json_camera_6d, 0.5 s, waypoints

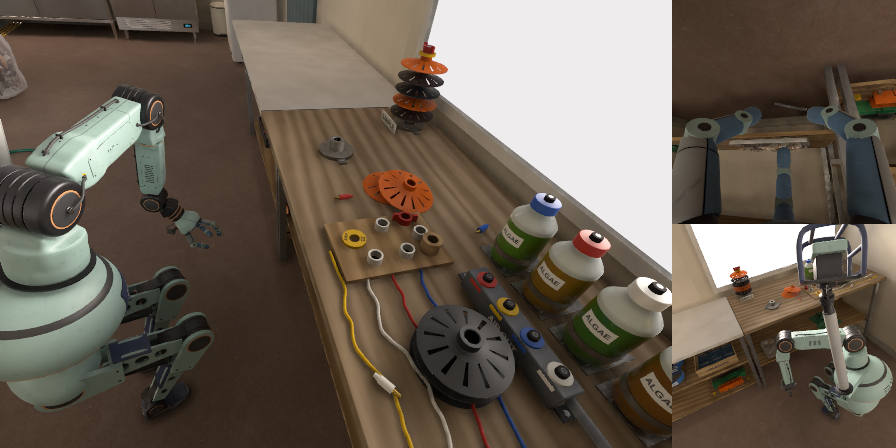R -494 54 1292, 55 57 61, 33 -82 47, 60, tips 0 -38 147, 33 19 147, -33 19 147. Base. Camera 1324, 10 -73 -67
{"arm": {"position": [-0.494, 0.054, 1.292], "rotation": [-0.768, 0.057, 0.638, 0.327, -0.821, 0.468], "gripper": 0.060, "thumb": [0.000, -0.038, 0.147], "index": [0.033, 0.019, 0.147], "middle": [-0.033, 0.019, 0.147]}, "base": [0.000, 0.000, 0.000]}

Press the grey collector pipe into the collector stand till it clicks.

{"arm": {"position": [-0.484, 0.079, 1.284], "rotation": [-0.717, -0.002, 0.697, 0.447, -0.769, 0.458], "gripper": 0.035, "thumb": [0.000, -0.026, 0.147], "index": [0.022, 0.012, 0.147], "middle": [-0.022, 0.013, 0.147]}, "base": [0.000, 0.000, 0.000]}
